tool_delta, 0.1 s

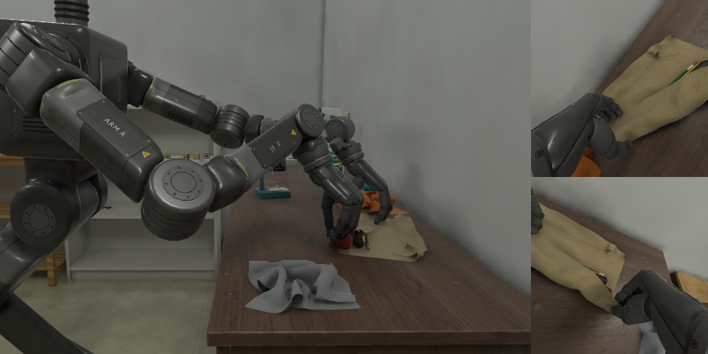R 145 262 816, -12 99 8, 91 14 -38, 0, tips 15 36 125, 20 51 126, 4 49 126, -13 47 122, -27 49 109. L 248 286 1025, -14 99 1, -93 -14 34, 50, tips 15 -15 125, 21 -79 125, 4 -80 125, -12 -80 121, -28 -82 109. Base. Camera 1108, 0 18 98, 100 -1 0

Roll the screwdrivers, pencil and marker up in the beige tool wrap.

R500497500500500501501t502524490i499486494m501493496r500501500l499500500 L501508500500500500499t500500500i500500500m500500500r500500500l500501500 B500500500
